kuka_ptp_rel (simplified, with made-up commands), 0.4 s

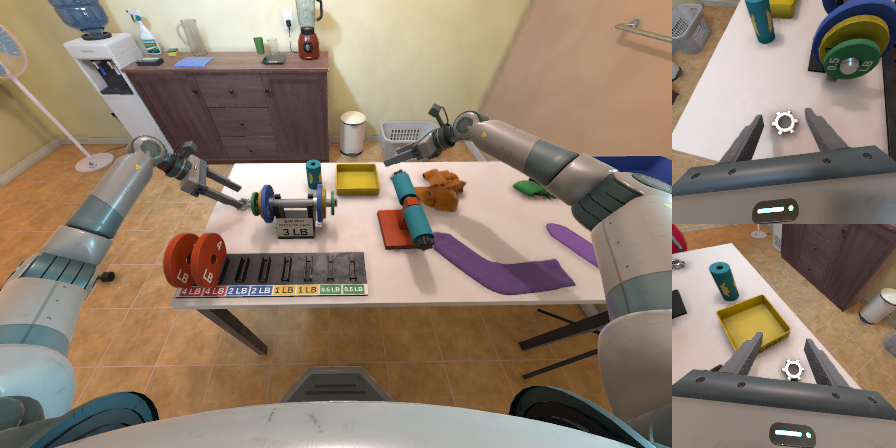R joints 75 43 -77 74 -80 45 -28, 829 -218 110, 47 58 -67, 76 -65 -2, 78. L joints 47 45 -32 79 -92 84 -55, 699 330 48, 20 -59 -79, -95 -32 0, 78. Torso joints 663. Base. Camera 133 -1 577, 64 -1 -77, -1 -100 0

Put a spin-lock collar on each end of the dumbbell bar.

R: PTP_REL {A1 -4.86, A2 -2.45, A3 4.58, A4 -11.10, A5 7.50, A6 4.19, A7 -18.37}
